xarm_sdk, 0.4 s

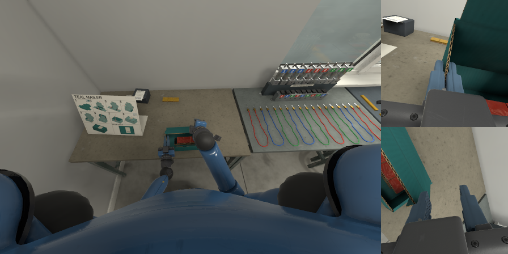R 471 -62 273, 74 5 -67, 66 -19 72, 45. L 483 123 118, 100 2 -1, 2 -100 1, 6. Base. Camera 99 -5 858, 53 -4 -85, -7 -100 0
right.set_servo_cartesian([471.3, -61.8, 272.9, 132.7, -10.2, 84.5])
right.set_gripper_position(410)
left.set_servo_cartesian([483.1, 122.7, 117.8, 133.7, -88.8, 47.4])
left.set_gripper_position(57)
base.move(0.0, 0.0, 0.0)

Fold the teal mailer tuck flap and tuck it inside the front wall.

right.set_servo_cartesian([468.9, -23.7, 259.4, 137.8, -0.6, 89.7])
left.set_servo_cartesian([483.5, 122.5, 117.3, 134.8, -88.8, 46.3])
left.set_gripper_position(0)
base.move(-0.1, 0.1, 0.0)
